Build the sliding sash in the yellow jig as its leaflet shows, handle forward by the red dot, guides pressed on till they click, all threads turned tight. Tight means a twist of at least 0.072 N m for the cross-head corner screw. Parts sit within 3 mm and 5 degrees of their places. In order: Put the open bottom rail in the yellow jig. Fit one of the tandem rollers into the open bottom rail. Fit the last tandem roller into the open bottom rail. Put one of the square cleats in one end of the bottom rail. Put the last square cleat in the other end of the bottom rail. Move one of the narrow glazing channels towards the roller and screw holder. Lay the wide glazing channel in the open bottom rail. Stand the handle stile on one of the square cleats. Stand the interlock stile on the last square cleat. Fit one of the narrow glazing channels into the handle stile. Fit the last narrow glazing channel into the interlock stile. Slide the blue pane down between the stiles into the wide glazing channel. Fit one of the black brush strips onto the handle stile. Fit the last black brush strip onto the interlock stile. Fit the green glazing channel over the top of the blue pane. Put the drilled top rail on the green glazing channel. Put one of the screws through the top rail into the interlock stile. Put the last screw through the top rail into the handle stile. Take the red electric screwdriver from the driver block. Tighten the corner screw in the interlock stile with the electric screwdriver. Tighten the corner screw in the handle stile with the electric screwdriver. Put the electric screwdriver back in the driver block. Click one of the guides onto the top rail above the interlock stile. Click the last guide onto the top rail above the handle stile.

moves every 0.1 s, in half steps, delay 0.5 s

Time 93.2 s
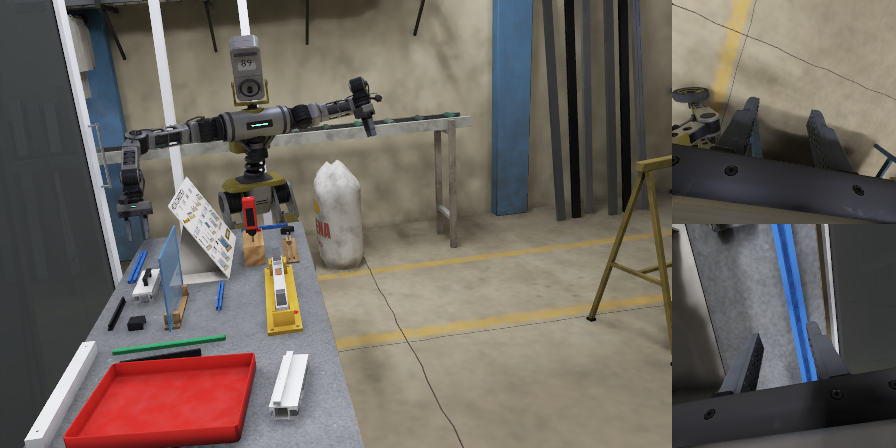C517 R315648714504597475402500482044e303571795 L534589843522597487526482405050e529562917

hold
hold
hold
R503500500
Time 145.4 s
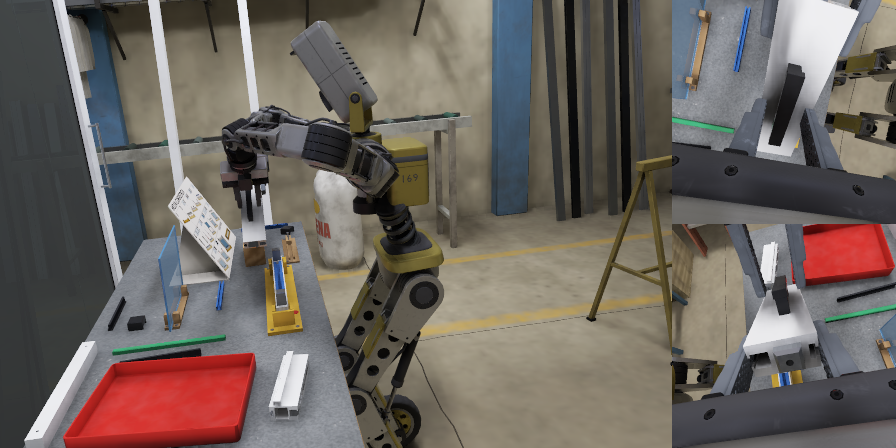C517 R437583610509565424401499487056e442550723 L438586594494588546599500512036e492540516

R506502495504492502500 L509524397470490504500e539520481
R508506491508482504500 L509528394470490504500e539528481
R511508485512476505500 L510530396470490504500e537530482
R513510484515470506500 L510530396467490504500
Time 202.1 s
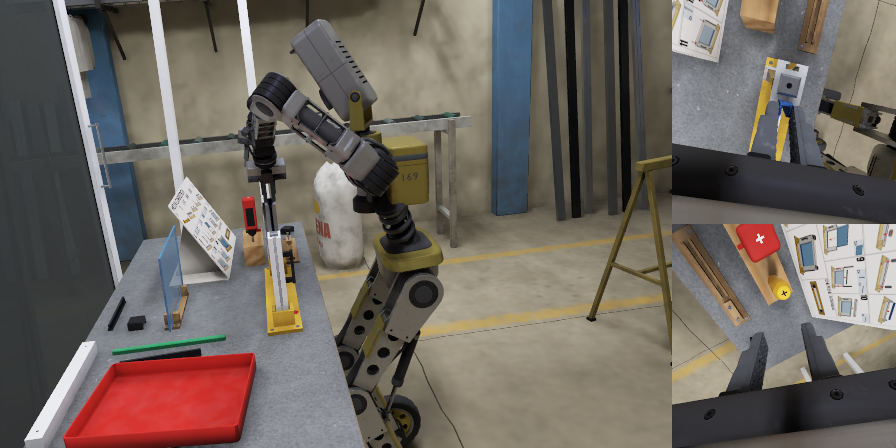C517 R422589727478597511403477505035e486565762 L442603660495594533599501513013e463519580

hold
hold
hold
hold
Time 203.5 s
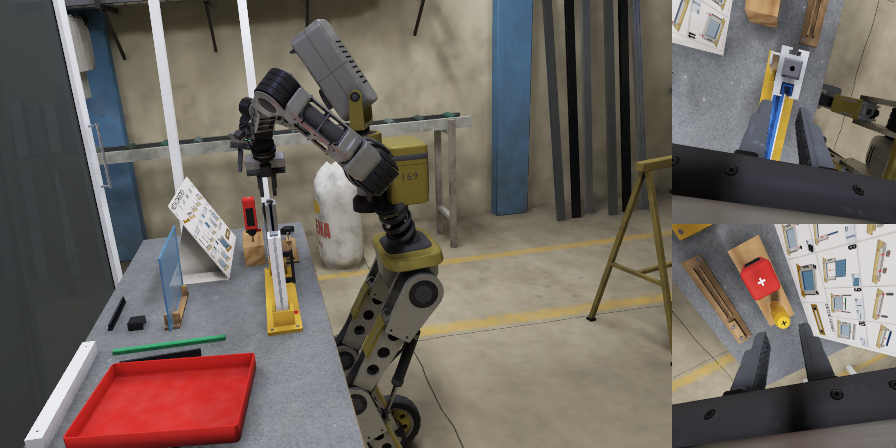C517 R415592711481598503402481503030e474562757 L443595650494595531599501514026e467515570

R456514402483494496500 L503496391487496503500e549504431
R454514400483494496500 L501496391488496502500e552508434
R454516400483494496500 L501498391488496502500
R457516401483494496500 L502498389487496503500e547528428
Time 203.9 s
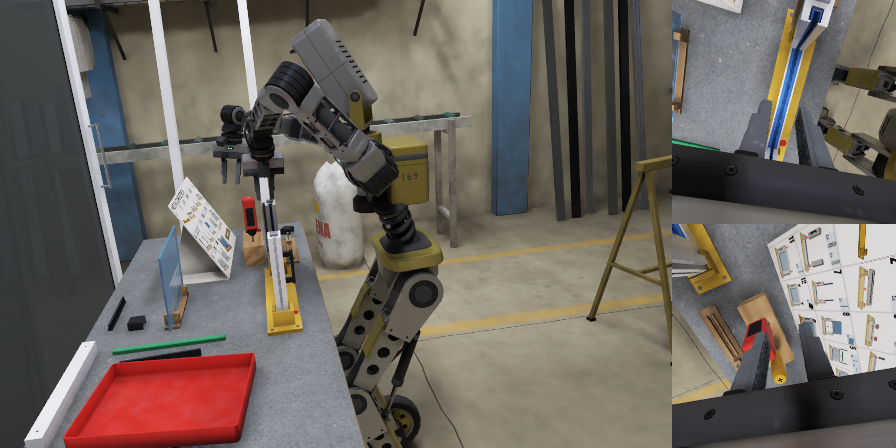C517 R405595689486599490401486501030e458562747 L443593627491597523598505517026e476513554

R457514401483494496500 L502496389487494503500e539552419
R456514402483494496500 L501496391487494503500e535572414
R454514400482492494500 L501498391487496503500e536584421
R454514400482492494500 L501496388487494503500e543580433
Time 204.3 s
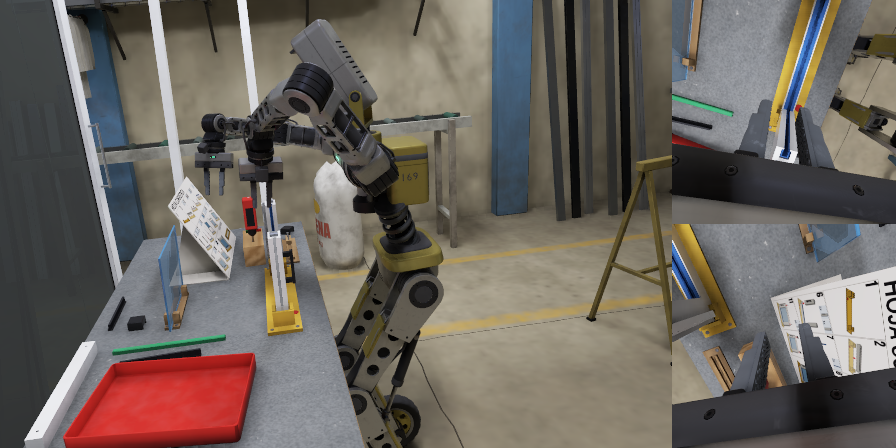C517 R396599668491597478400490497030e446563734 L443592604489598514598509519026e487515538

R456514402483494496500 L501496388487494503500e546574446
R458512405485494497500 L501496388487494503500e547570456
R459512412485494497500 L501496388487494503500e549564465
R466510430487496497500 L501496388487496503500e542564473
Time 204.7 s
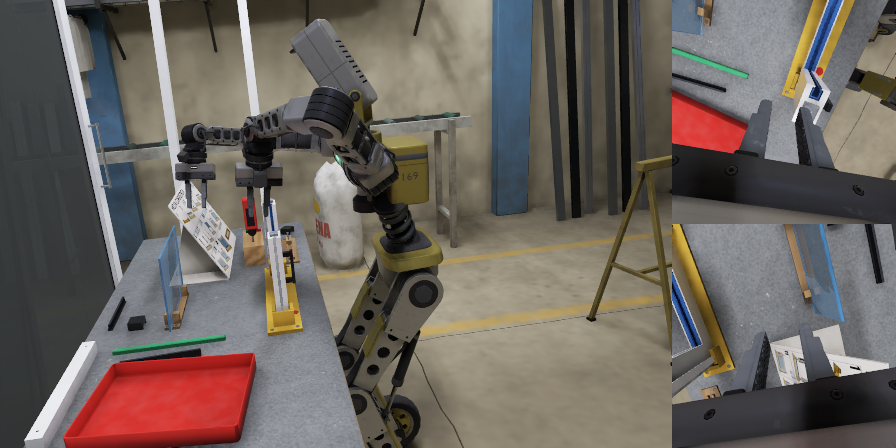C517 R386602646497594465400495493030e436565716 L444591580486599506597513522026e496529520

R478506451490498498500 L499494389486496501500e539558478
R488502476 L501494391486494501500
L501494401487494503500
L502496421490496503500
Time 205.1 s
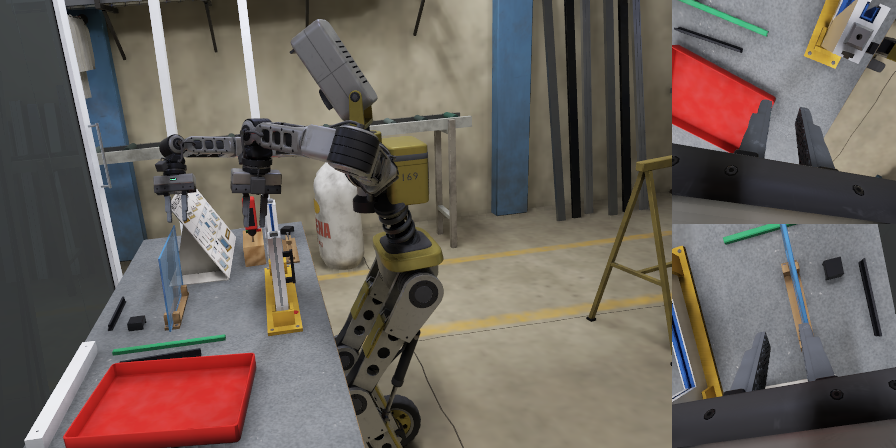C517 R377605625503589455401498489030e431567694 L444590556483599497595517525026e507545510

R498500501 L500498443493498501500
L497498468496498501500
hold
L502500499
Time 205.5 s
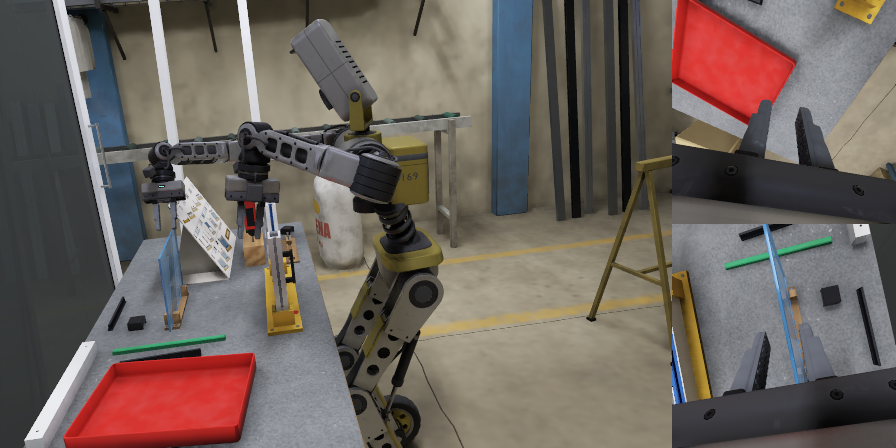C517 R374606619505587451401499488030e432567684 L445590533482598488594521526026e515557506

hold
R502504499
R501520494498498501500
R500538490
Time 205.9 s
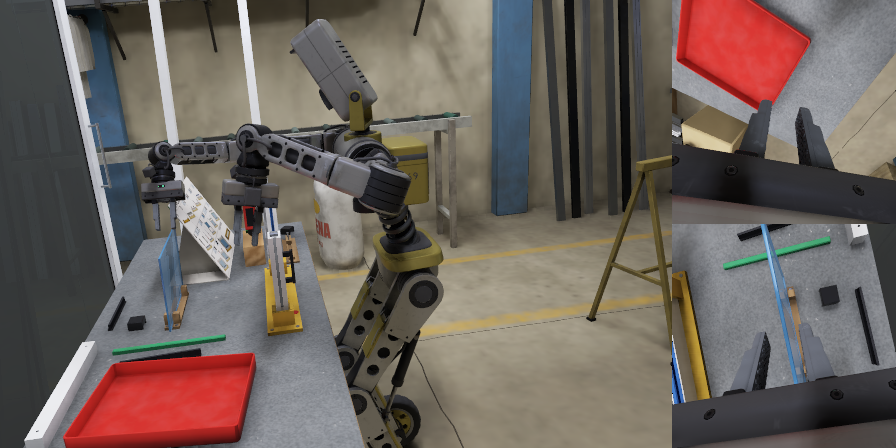C517 R374606619505587451401498488030e432567684 L445589526481597485594523526026e517560506

R500546487
R500546487
R501542489498500501500
R502536490
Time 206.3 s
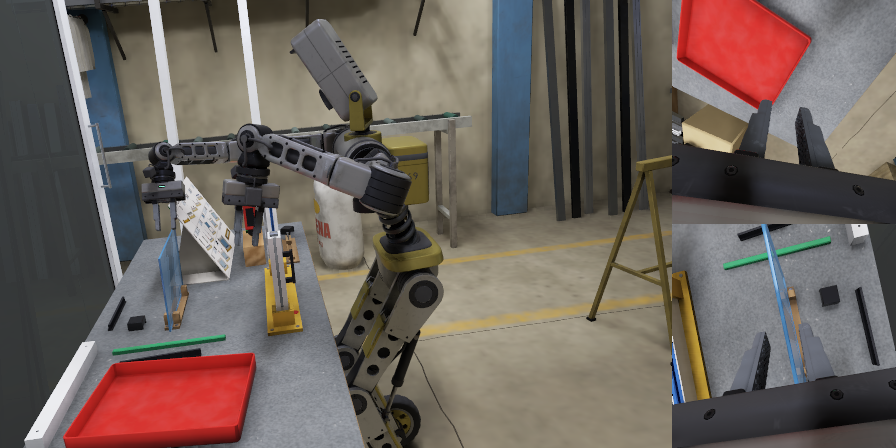C517 R374608618505587451401498487030e432568684 L445589526481597484594523526026e517560506

R501520494
R500508497
hold
R500500500500500500469
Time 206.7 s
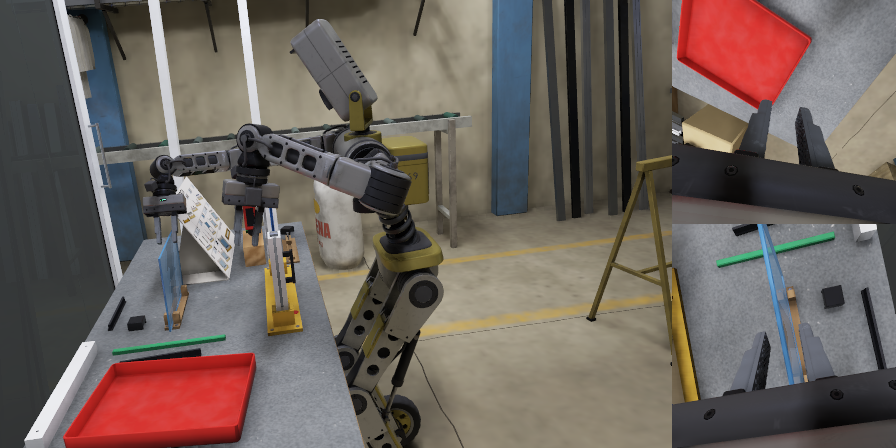C517 R374617615504587450401498487030e432573683 L445589526481597484594523526026e517560506

hold
hold
hold
hold
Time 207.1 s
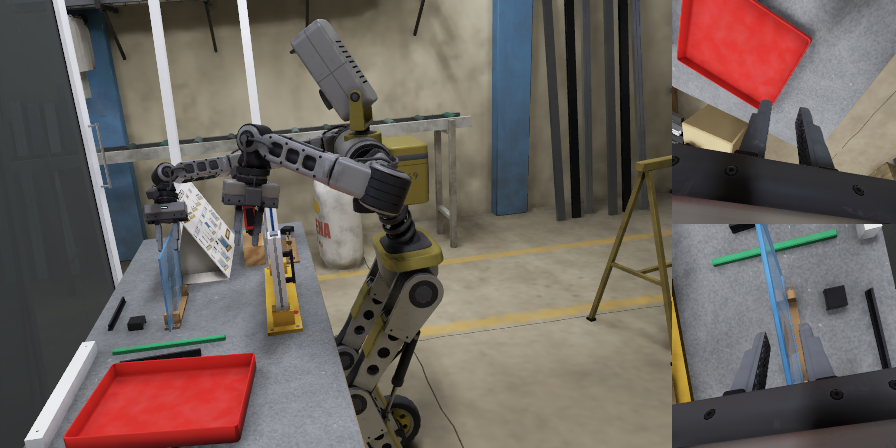C517 R374620615504586450401497487030e432575682 L445589526481597484594523526026e517560506

hold
R500474500
R503448500
R513420500
R528412503
R546404509
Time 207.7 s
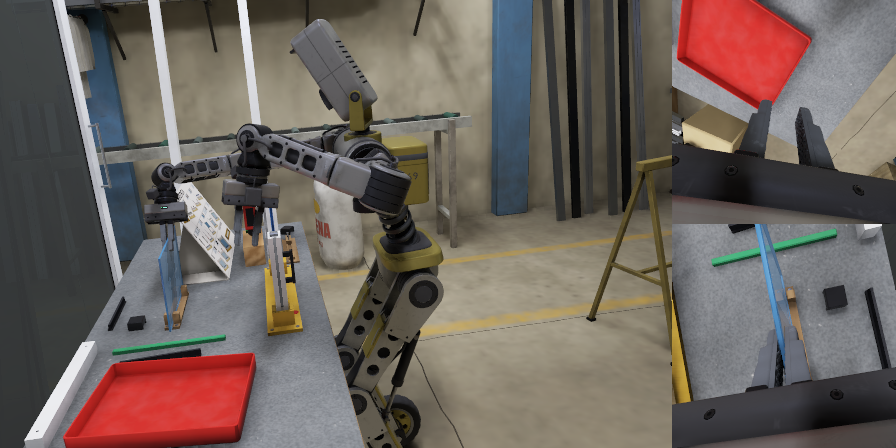C517 R374620615504586450401497487005e432575682 L445589526481597484594523526026e517560506

R559404509499500498500
R567406509
R567408509 L500500500
R566408508
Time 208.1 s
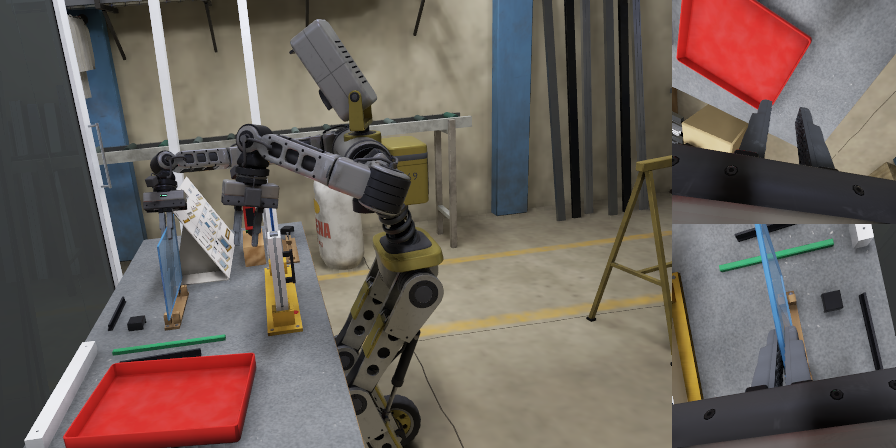C517 R377607615504587450401497487005e431569686 L445589526481597484594523526026e517560506

R566408508499498498500
R569406508
R569408508
R574416509
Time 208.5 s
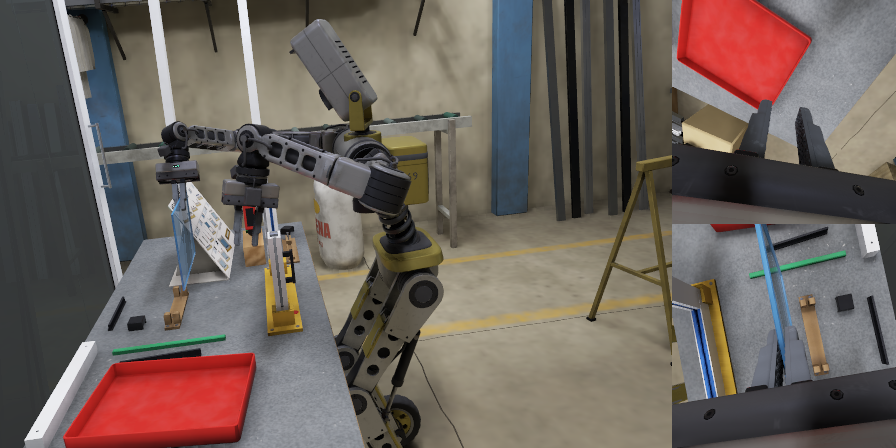C517 R390588617505587451401498487005e432561697 L445589526481597484594523526026e517560506

R583428512499500498500
R593444512e517468533
R601458513
R605474514
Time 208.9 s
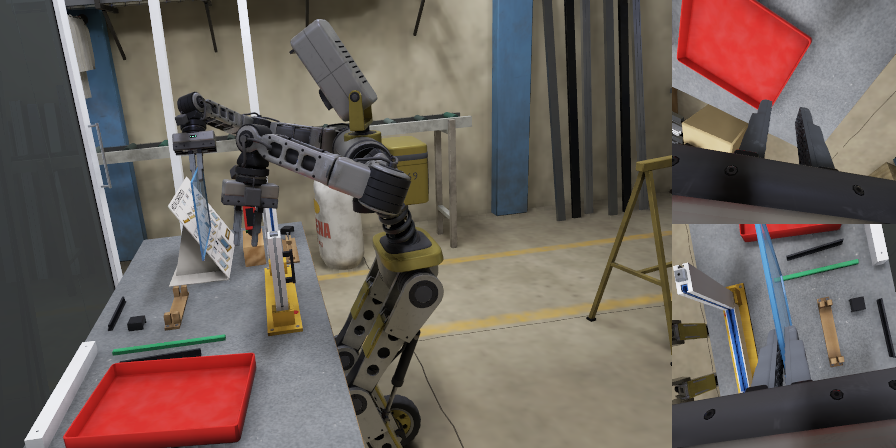C517 R405569618506587451401499487005e434552702 L445589526481597484594523526026e517560506

R608486515
R605494514
R593498512500500497500
R546506506
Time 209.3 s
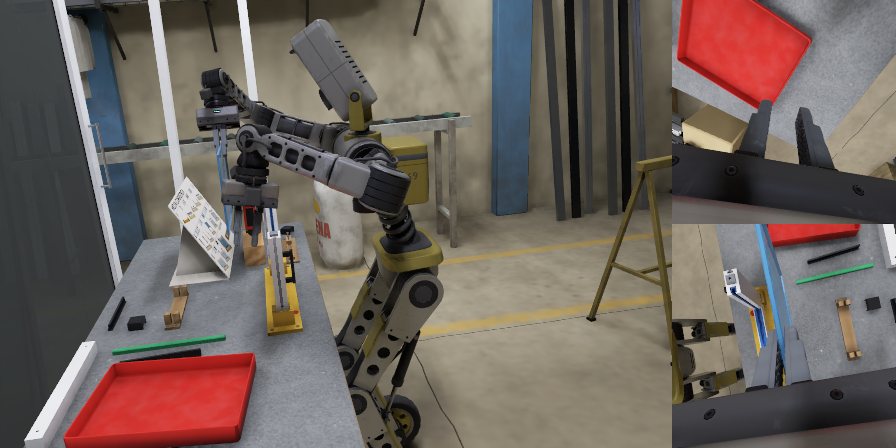C517 R425557621506587450401499487005e437546708 L445589526481597484594523526026e517560506

R498512501
R482510500
hold
hold
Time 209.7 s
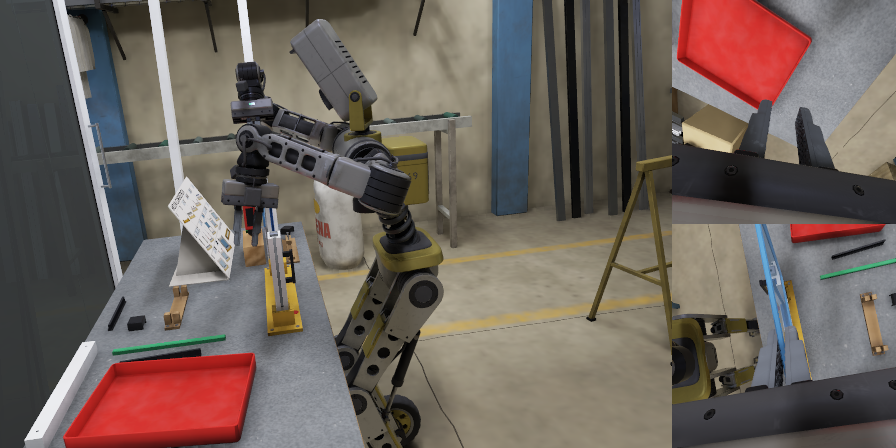C517 R447556624506587451401500487005e440543714 L445589526481597484594523526026e517560506

hold
R501502502498500501500
R503508503
R503512503
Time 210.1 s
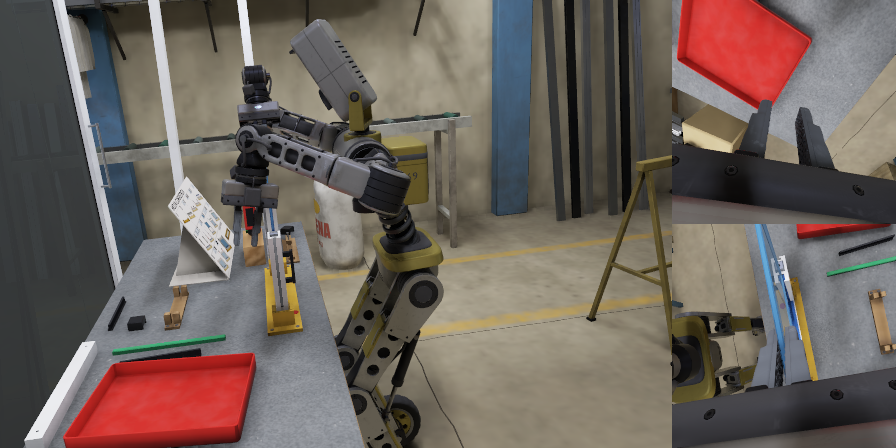C517 R447558624507587451401500487005e440545715 L445589526481597484594523526026e517560506

R501512502
R500510500
R500508500
hold
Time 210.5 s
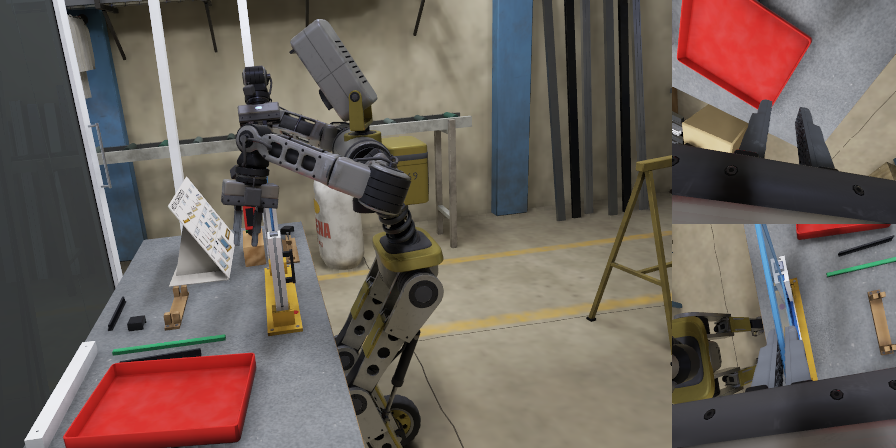C517 R447559624506586450401500487005e440545715 L445589526481597484594523526026e517560506

hold
R501496502
hold
R500500500
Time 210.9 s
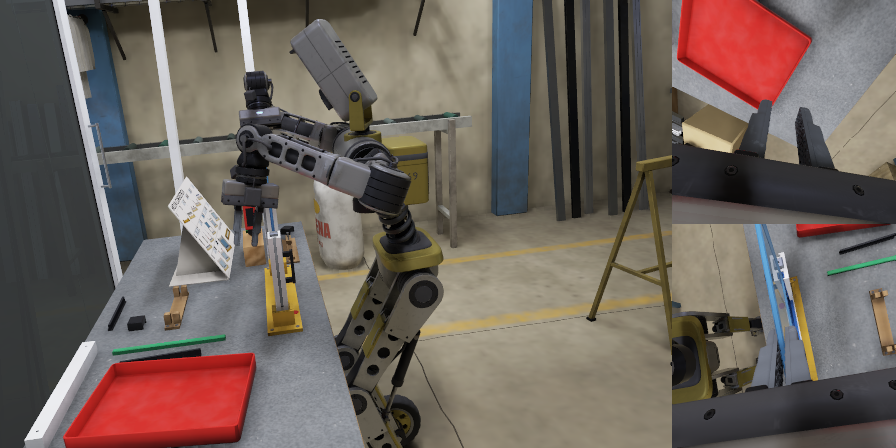C517 R447563624506586450401500487005e439547716 L445589526481597484594523526026e517560506

R500520500
R501544502
R500560503
R500570503e500532518
R500572500
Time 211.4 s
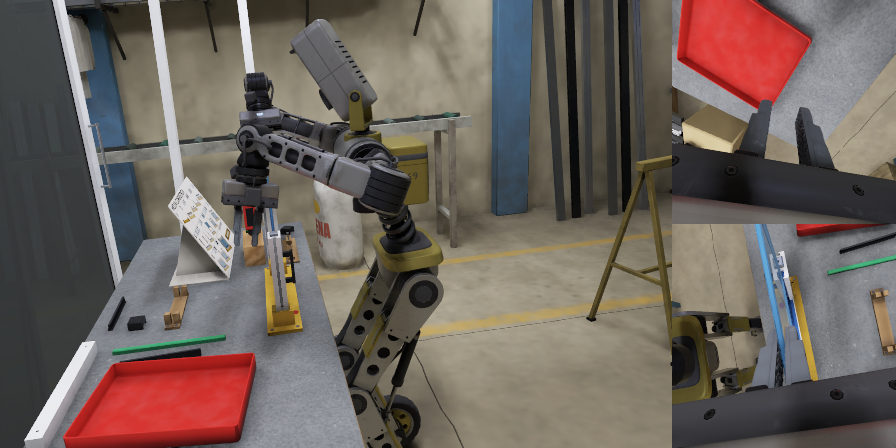C517 R447563624506586450401500487005e439547716 L445589526481597484594523526026e517560506

R501572502
R500572503
R500574503
R501572502
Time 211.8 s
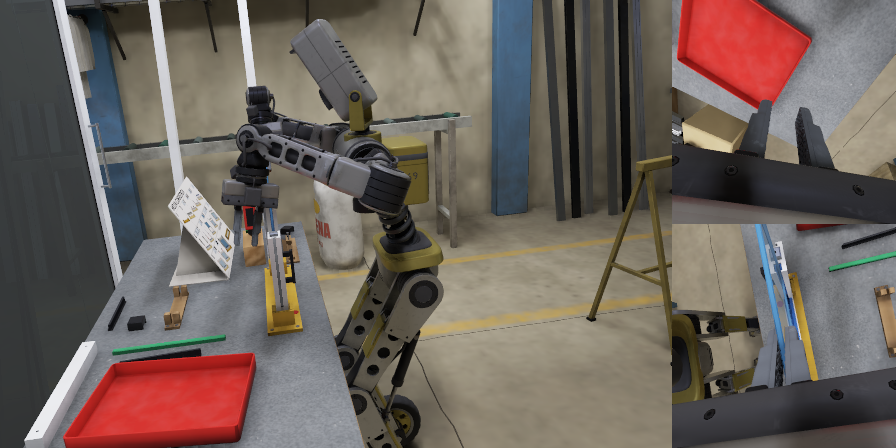C517 R447576624506586450401500487005e439554719 L445589526481597484594523526026e517560506

R501568502
R501556502
R501542502
R501528502
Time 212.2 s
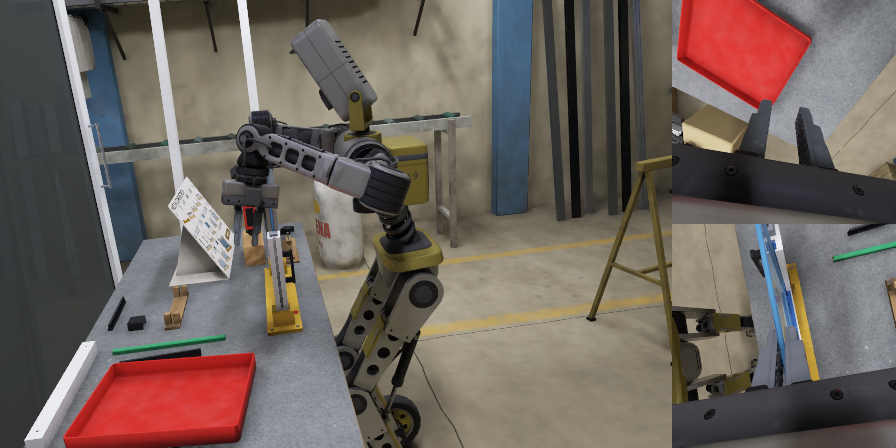C517 R447593624506586450401500487005e439563722 L445589526481597484594523526026e517560506

R501520502
hold
R500500500
R500496500
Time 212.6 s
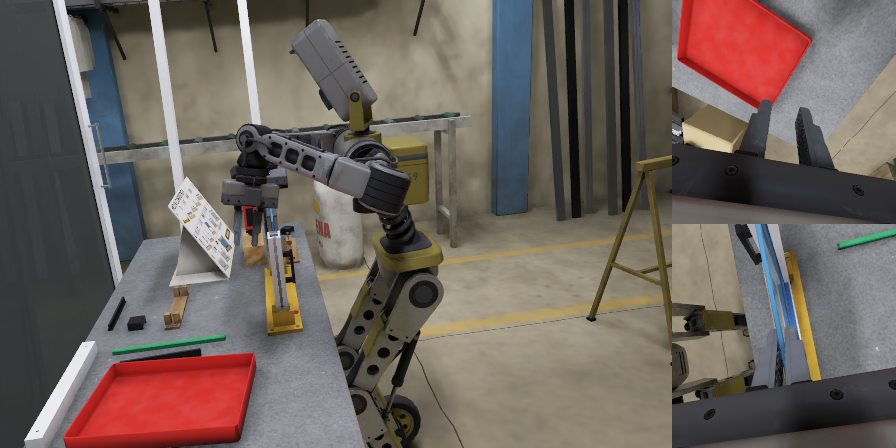C517 R447607624506586450401500487005e439570723 L445589526481597484594523526026e517560506

hold
R500500500500500500518
hold
R501500502
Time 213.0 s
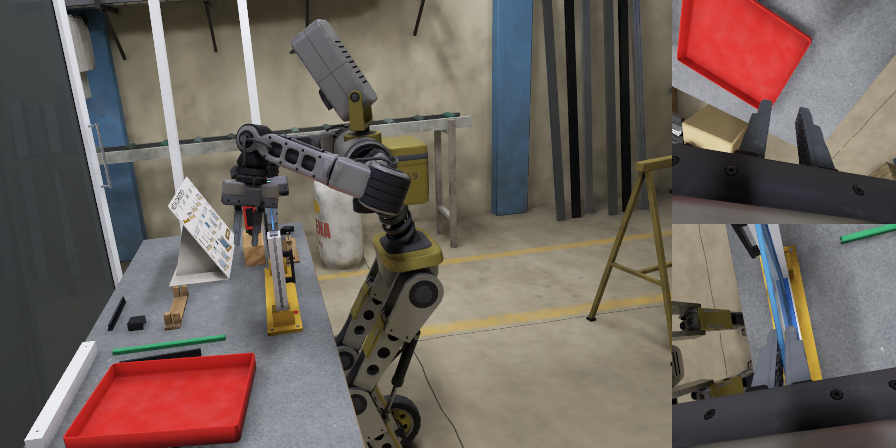C517 R447610624506586450401500487005e439572723 L445589526481597484594523526026e517560506

hold
hold
hold
R500476500e499478498 L496504501500510500500
R500448500 L491508505499520498500
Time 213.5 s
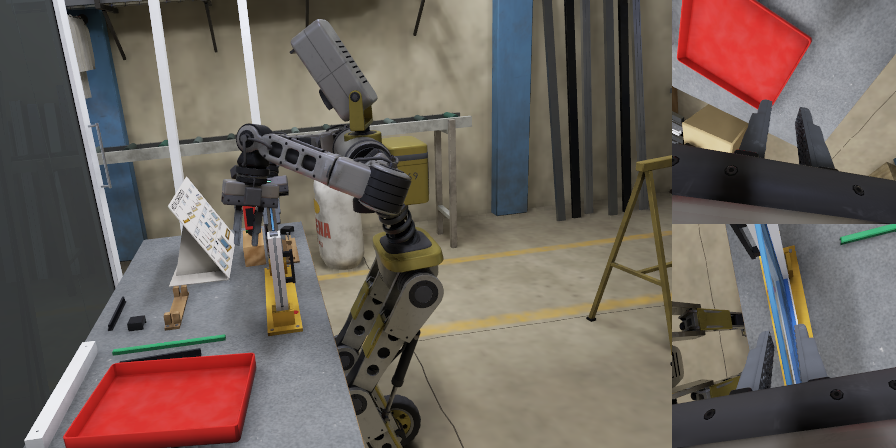C517 R447610624506586450401500487023e439572723 L445589526481597484594523526026e517560506

R498434507501500502500 L489514506500530497500
R495436522504502502500 L485516507502536499500
R485454557510504502500 L484518508502538499500
R476478590515506506500 L485518510500538497500
R474490607519508508500 L485516510500538497500
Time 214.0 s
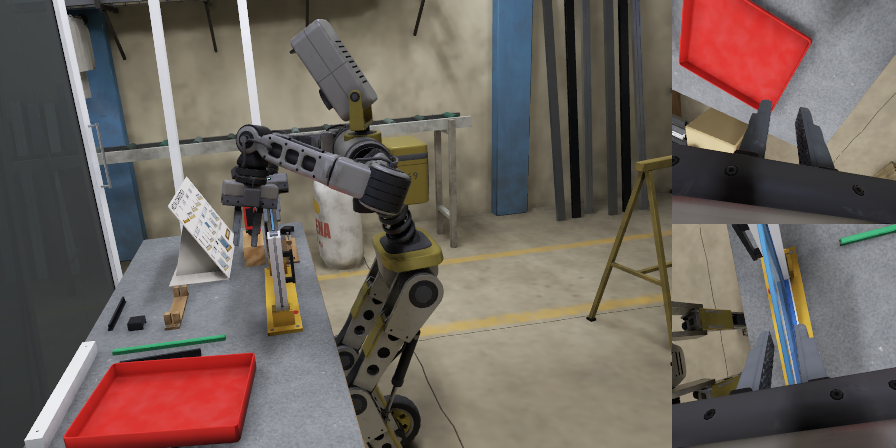C517 R447604624506586450401500487023e439568723 L444590526480597485595523519026e517560506

R474494610519508508500 L486516509502538499500
R472496611519508508500 L486518509500538500500
R472496611521508506500 L485518510500538500500
R472496611522508508500 L484518508500538497500
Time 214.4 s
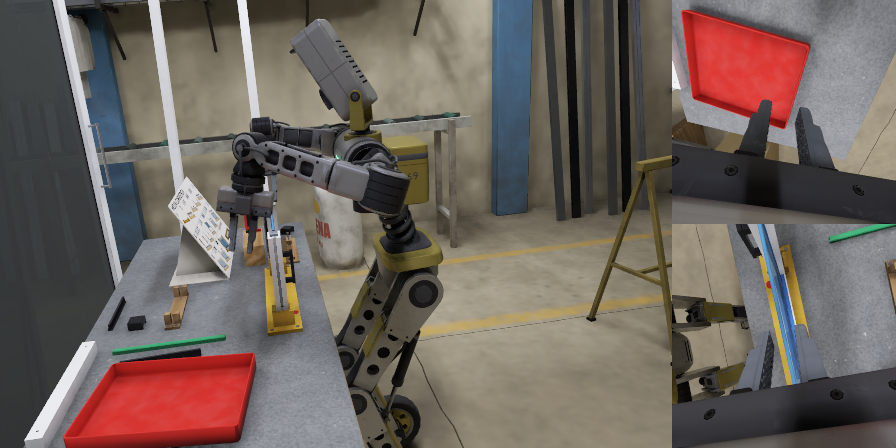C517 R444594636502590456401498490023e443562730 L441594528479597492598521492026e516560506

R472496611522506508500e559498550 L485518507500538497500
R472496611522506508500e561496546 L486518509499538498500
R472494611521508506500 L486516509499538498500
R471494612519508508500 L486518509500540497500
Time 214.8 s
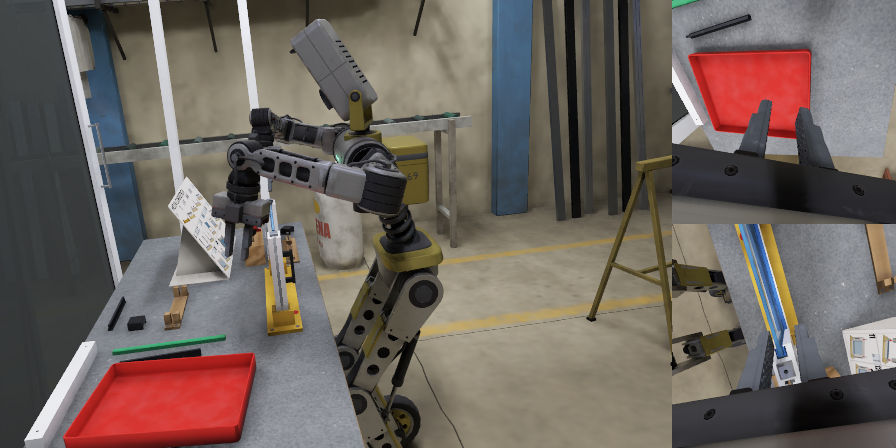C517 R438593660495595469400493495023e455562744 L437598530478598498591520465026e515560506

R471494612520508509500 L485518507499538498500
R473494613522508508500 L488518507499538498500
R474494610522508508500 L488516507500538500500
R472494608519508508500 L485518507499538498500
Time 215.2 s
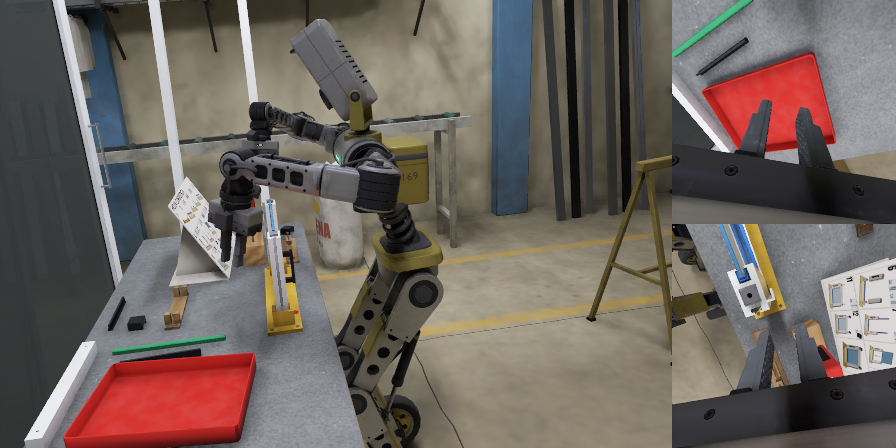C517 R433592684488598484401488499023e468562754 L434602532481598504578518440026e512559506

R475494601519508508500 L485518507499538498500
R481496581515506506500 L486518509499538498500
R486496555511504504500 L488518507499538498500e481488505
R493498529507502502500 L487518506499538498500
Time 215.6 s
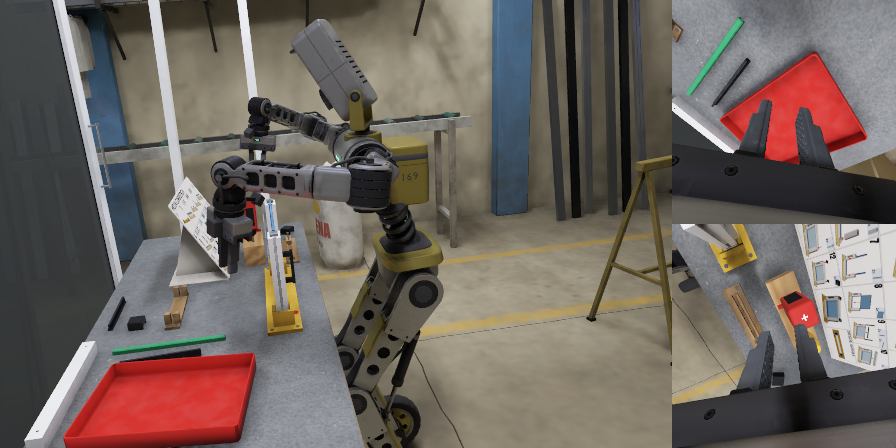C517 R427590708482598499402482502023e479564760 L431606533484598509557517420026e509558506

R498500510 L487516506499538498500
L488518507499538498500
R499500498 L487518506497538500500
L487518506497538500500
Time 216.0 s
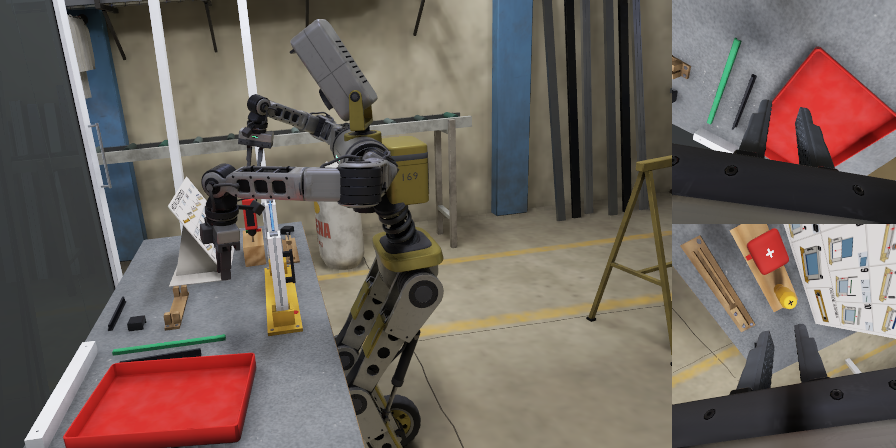C517 R423589725478597510403478505023e486565762 L429610535488599512532515407026e504556508

L487518506498538501500
L487518506500538500500
L487518506499538498500e475492510
L487518506497538500500
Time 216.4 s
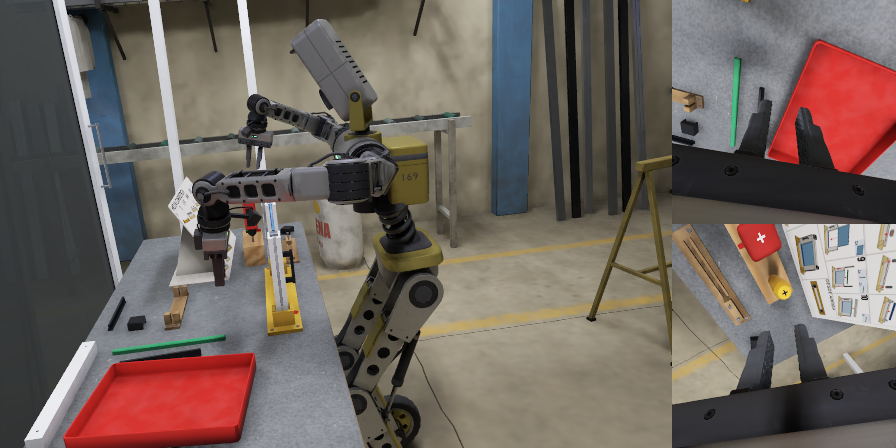C517 R422589727478597511403477505023e486565762 L426614536493599514504514401026e499555509

L487516506497538500500
L487518506497538500500
L487518506498538501500
L487518506498538501500
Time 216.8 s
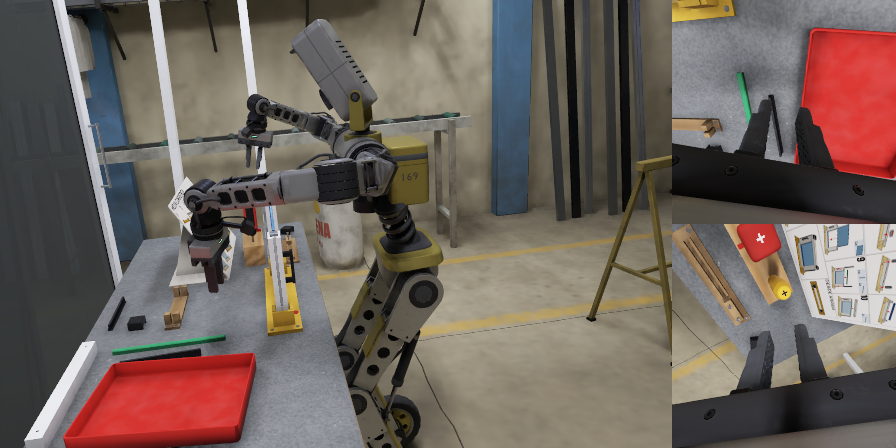C517 R422589727478597511403477505023e486565762 L423618538498599514475513404026e493555511

L487518506498538501500
L485518504498538501500
L485518504498538501500
L487518506497538503500e473498514
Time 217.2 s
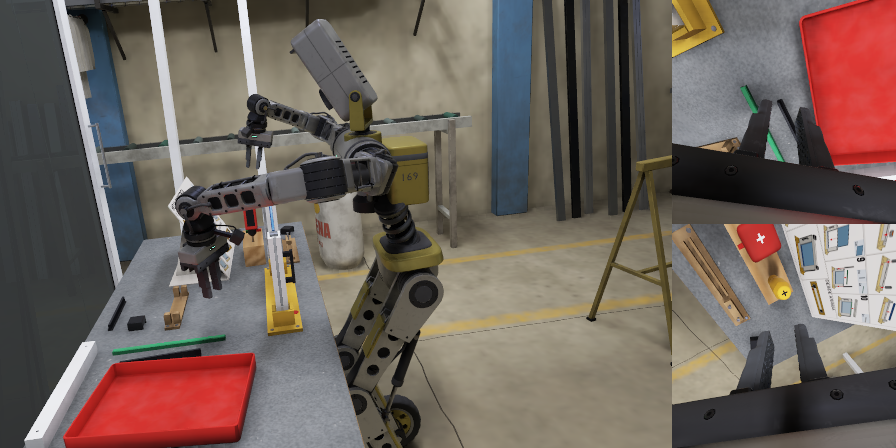C517 R422589727478597511403477505023e486565762 L420622539501599513449512415026e488555513

L487518506497538503500
L485516504498538501500
L485518504498538501500
L487518506498538501500
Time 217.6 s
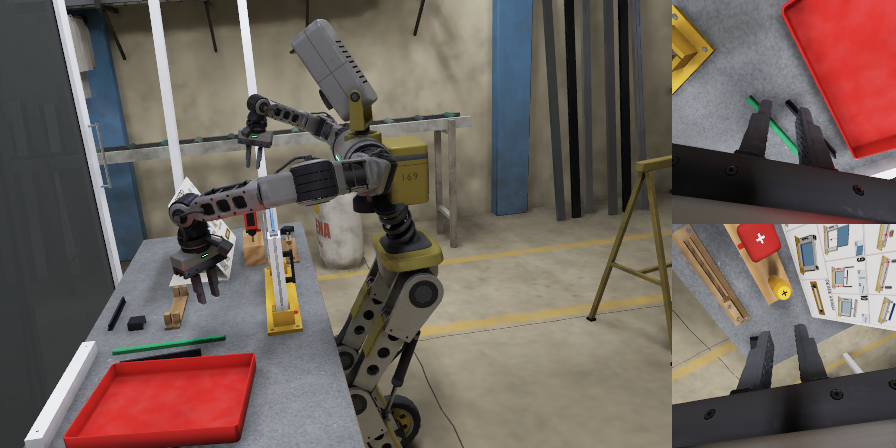C517 R422589727478597511403477505023e486565762 L417626540504599511426511433026e482556515

L487518506498538501500
L484518506498538501500
L484518506498538501500
L485518504497538503500
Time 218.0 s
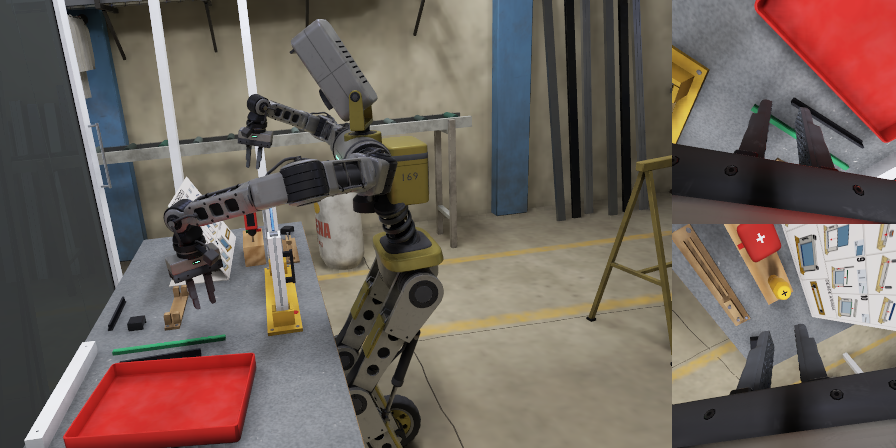C517 R422589726478597511403477505023e486565762 L414630541506600508410509457026e478557518

L487518506498538504500e483506511
L484516506500538503500e485502513
L484516506500538503500
L485518504498538501500
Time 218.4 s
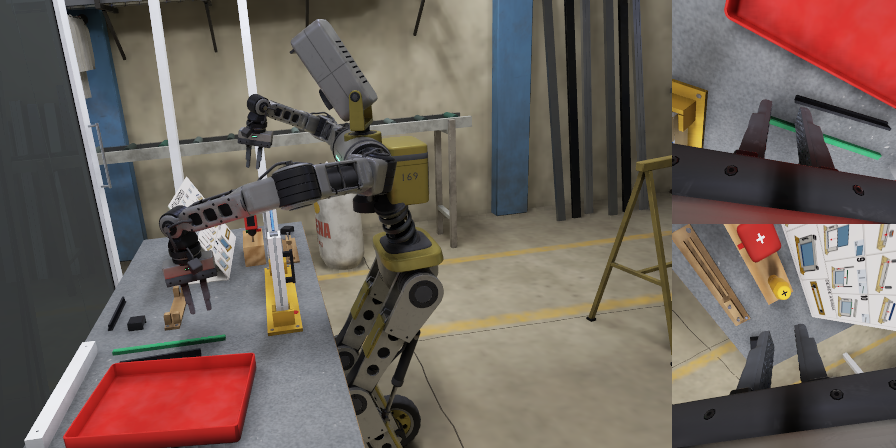C517 R422589727478597511403477505023e486565762 L410633543507600505401508485026e473559521

L485520504500538503500
L485518507500538503500
L485518507500538503500
L484518506500538503500
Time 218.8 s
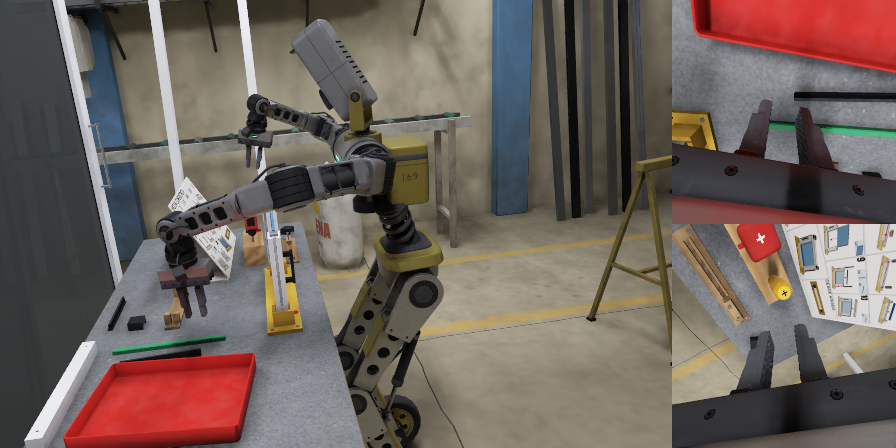C517 R422589727478597511403477505023e486565762 L407637544506600502401506514026e470561524

L484518506500538503500
L484516506501538502500e486506514
L485518504501538502500
L485518507500538503500
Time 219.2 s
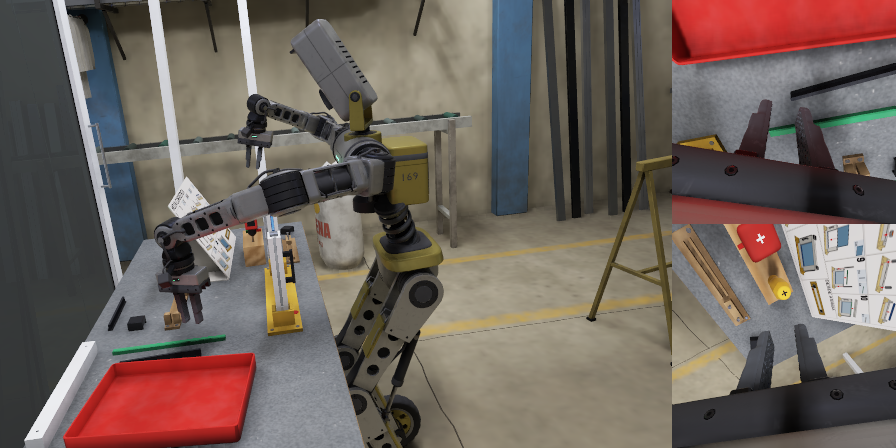C517 R422589727478597511403477505023e486565762 L404641545505600500409504542026e467564526

L485518507500538503500
L485518507501538502500
L484518506501538502500
L484518506501538502500
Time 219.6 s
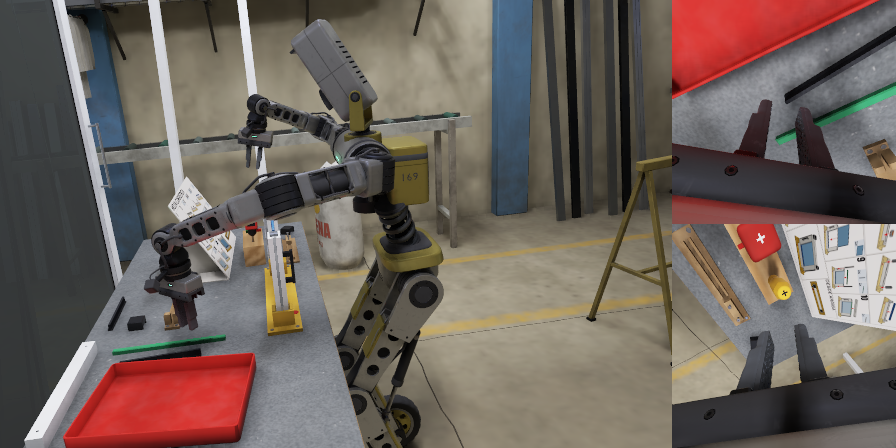C517 R422589727478597511403477505023e486565762 L400645546504600500425503566026e464566529

L484518506501538502500
L487518506500538503500e492508512
L487516506500536503500e490506513
L488512505501528502500
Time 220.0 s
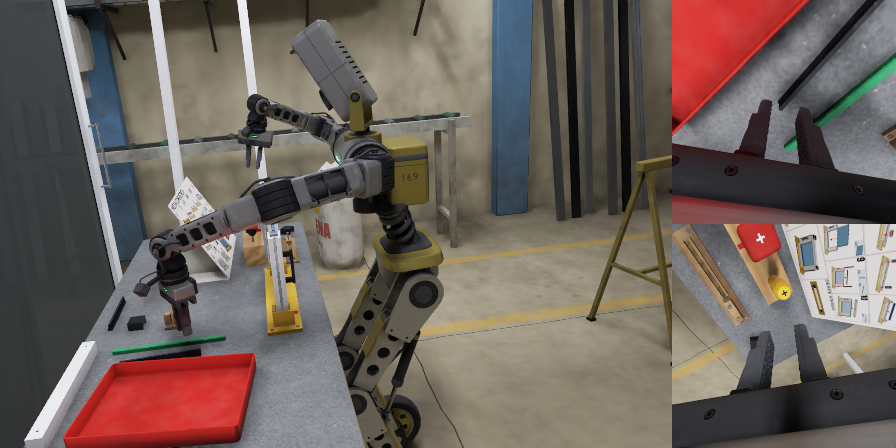C517 R422589727478597511403477505023e486565762 L397649548502600499447502585026e462569531

L493510504501520502500
L497504503
L498500501
L500500500500500500500
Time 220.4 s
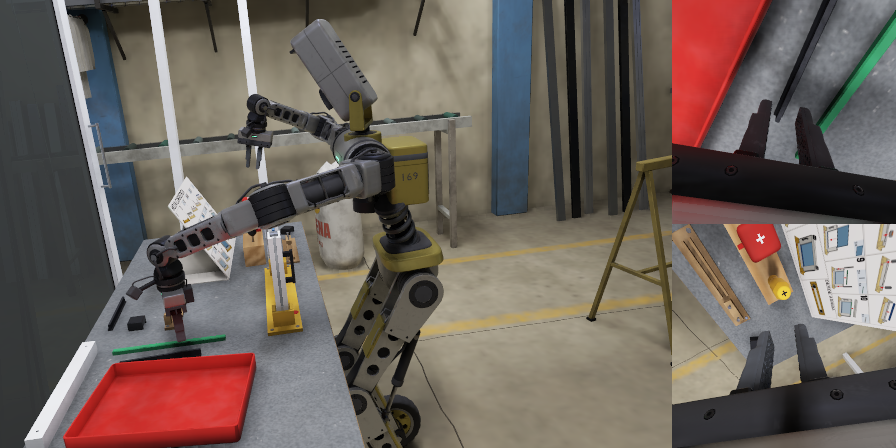C517 R422589726478597511403477505023e486565762 L394653549501600499473501596026e459572534

L499500498
hold
hold
L503514503
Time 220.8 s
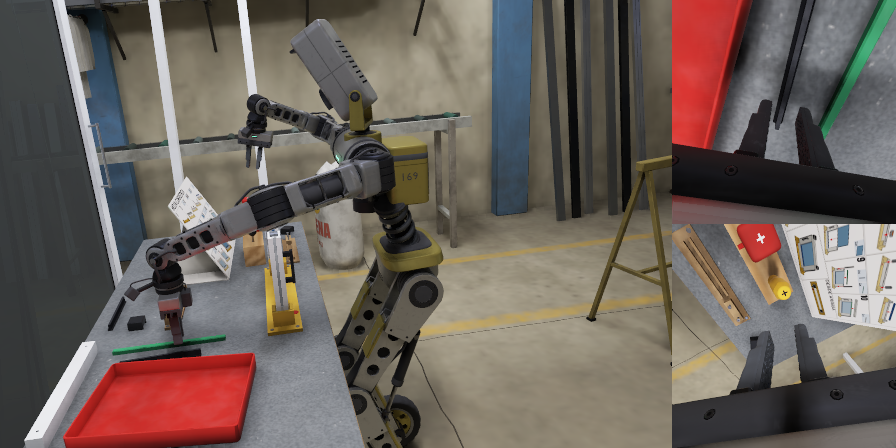C517 R422589727478597511403477505023e486565762 L393654550500600500482500598026e459573535

L505528503
L504536502502500499500
L500536500
L498532501
L500526503
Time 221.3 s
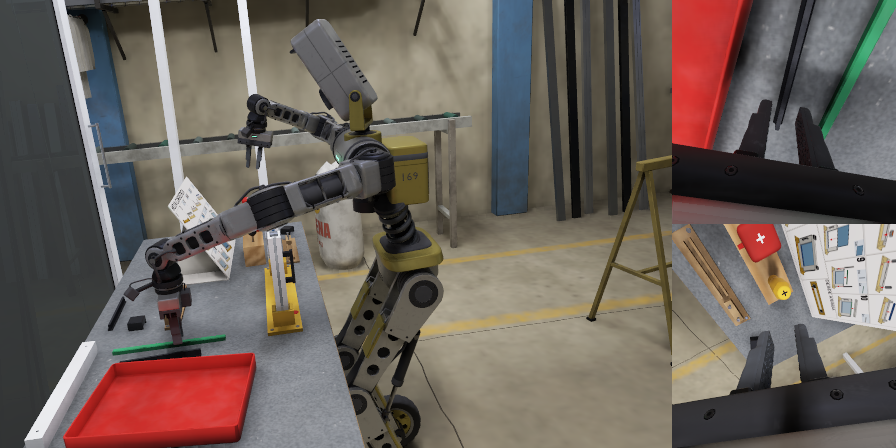C517 R422589727478597511403477505023e486565762 L393654549500600500482500598026e458574535

L500516500
hold
hold
L501500502500500500474
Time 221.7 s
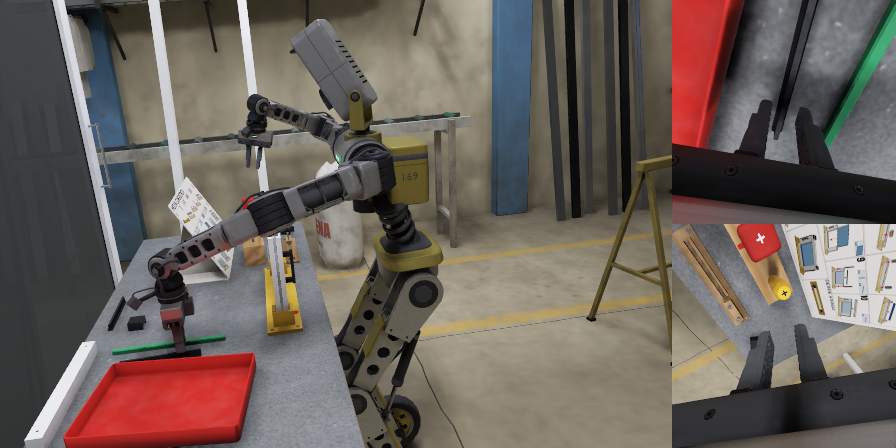C517 R422589727478597511403477505023e486565762 L393662550501600501482499598026e458578537

hold
hold
hold
hold
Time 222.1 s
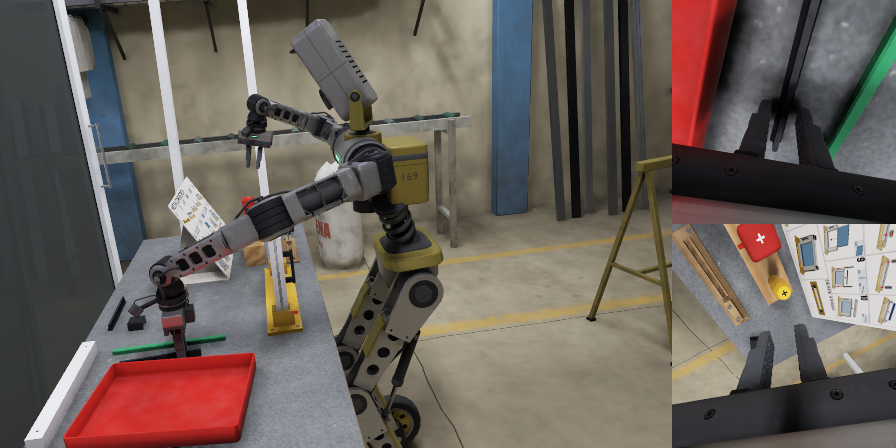C517 R422589727478597511403477505023e486565762 L393665550500600501482499598026e458580538

hold
L499474498
L502448499500498500500e507462484
L511428504503492495500
L524422507507486484500
L532422507511480478500
